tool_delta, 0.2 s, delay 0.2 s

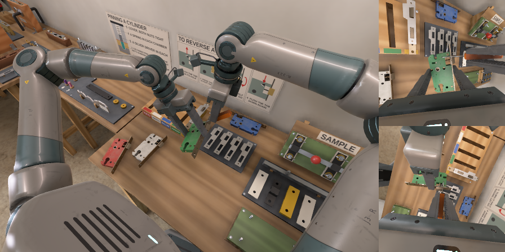R 79 470 419, -7 100 6, 39 -3 92, 15. L 14 539 402, 47 86 -20, 79 -51 -33, 69. Base. Camera 1537, -1 78 63, 100 1 0

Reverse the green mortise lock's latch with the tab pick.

R500490500503500499486 L503501498500501500490 B500500500
